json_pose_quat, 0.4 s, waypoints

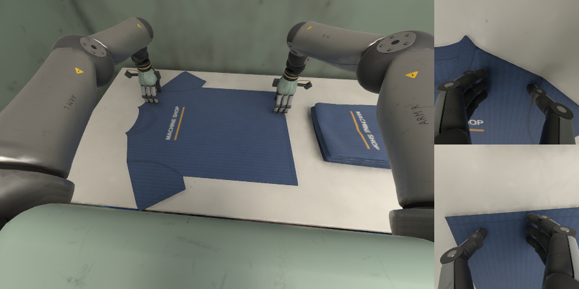R 705 -234 820, 0 0 -100, -100 0 0, 69, tips 0 -44 145, 23 43 147, 0 43 147, -23 43 147. L 712 359 819, 0 0 -100, 100 1 0, 70, tips 0 45 145, 23 -43 147, 0 -43 147, -23 -43 147. Base. Head 5 58. Camera 124 6 1356, 52 5 -85, 9 -100 0
{"right": {"position": [0.705, -0.234, 0.820], "rotation": [0.003, -0.707, 0.707, 0.000], "gripper": 0.069, "thumb": [0.000, -0.044, 0.145], "index": [0.023, 0.043, 0.147], "middle": [0.000, 0.043, 0.147], "ring": [-0.023, 0.043, 0.147]}, "left": {"position": [0.712, 0.359, 0.819], "rotation": [0.001, -0.705, -0.709, 0.001], "gripper": 0.070, "thumb": [0.000, 0.045, 0.145], "index": [0.023, -0.043, 0.147], "middle": [0.000, -0.043, 0.147], "ring": [-0.023, -0.043, 0.147]}, "base": [0.000, 0.000, 0.000], "head": [0.086, 1.014]}

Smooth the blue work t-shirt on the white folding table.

{"right": {"position": [0.701, -0.234, 0.818], "rotation": [0.004, -0.707, 0.707, -0.002], "gripper": 0.055, "thumb": [0.000, -0.036, 0.145], "index": [0.023, 0.035, 0.146], "middle": [0.000, 0.034, 0.147], "ring": [-0.023, 0.034, 0.147]}, "left": {"position": [0.708, 0.359, 0.818], "gripper": 0.056, "thumb": [0.000, 0.037, 0.145], "index": [0.023, -0.034, 0.147], "middle": [0.000, -0.034, 0.147], "ring": [-0.023, -0.034, 0.147]}}
